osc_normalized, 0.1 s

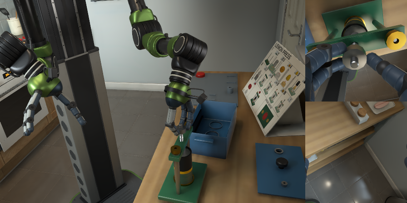R 455 -357 333, 67 -24 -71, 1 -95 32, 126, tips 0 -75 146, 12 74 147, -12 74 147. L 616 -58 229, 1 0 -100, 14 -99 0, 25, tips 0 21 144, 12 -21 147, -12 -21 146. Base. Camera 1102 -579 707, -67 58 -47, 69 72 -9

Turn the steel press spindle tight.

[0.000, 0.000, 0.000, 0.000, 0.000, 0.000, -1.00, 0.000, 0.000, 0.000, 0.000, 0.000, 0.000, 0.000, 0.000, 0.000, 0.000, 0.000, 0.000, 0.000, 0.000, 0.000, 0.52, 0.000, 0.009, 0.001, 0.000, -0.011, 0.001, 0.000, -0.012, 0.001, 0.000, 0.000, 0.000]
